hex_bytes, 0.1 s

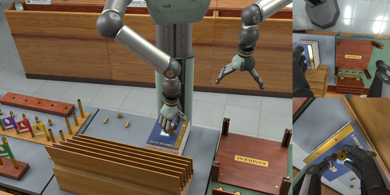R 51 1021 1059, 0 100 0, -79 0 -61, 20, tips 0 -18 145, 23 13 145, 0 20 147, -23 13 145. L 345 862 1147, -4 100 2, 94 4 -34, 126, tips 0 93 134, 23 -90 136, 0 -91 136, -23 -91 136. Base. Camera 1165, -4 62 78, 100 6 0

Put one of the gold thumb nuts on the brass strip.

8437FC8128037F7766F608008008008008008008007E97FE800800800800800800800800800000800800800800800800800800800800800800800800800
